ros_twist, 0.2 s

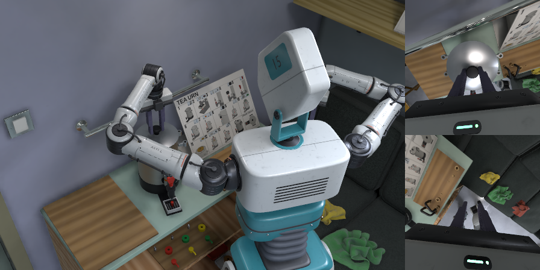R 369 -241 289, 0 0 -100, -61 -79 0, 32. L 483 338 287, 1 0 -100, 23 -97 0, 35. Base. Camera -824 520 1384, 73 -21 -65, -26 -97 1

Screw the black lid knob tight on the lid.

right_twist: {linear: {x: 0.000, y: 0.000, z: 0.000}, angular: {x: 0.00, y: 0.00, z: 0.00}}
right_gripper: {position: 0.032}
left_twist: {linear: {x: -0.002, y: 0.004, z: 0.000}, angular: {x: 0.01, y: 0.02, z: -0.65}}
left_gripper: {position: 0.025}
cmd_vel: {linear: {x: 0.000, y: 0.000}, angular: {z: 0.00}}
